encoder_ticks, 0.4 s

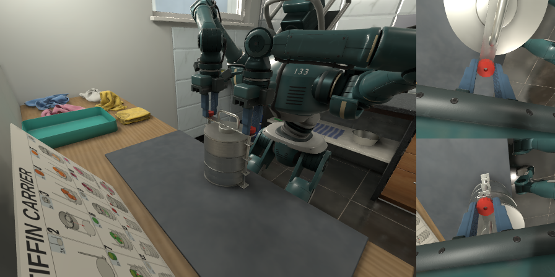R joints 144 18 -131 103 -41 69 145, 407 -81 211, 0 0 -100, -100 -1 0, 25. L joints 117 30 -97 104 -66 91 -19, 405 85 211, 0 1 -100, -100 4 0, 27. Torso joints 346. Base. Camera 815 368 433, -59 -66 -47, -75 66 1
3683,2254,562,3223,1581,2829,3702,25,3383,2384,940,3231,1298,3084,1827,27,346,0,0,2048

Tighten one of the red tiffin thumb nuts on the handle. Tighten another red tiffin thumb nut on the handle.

3687,2249,553,3222,1590,2823,3764,35,3378,2382,946,3227,1297,3086,1754,42,346,0,0,2048
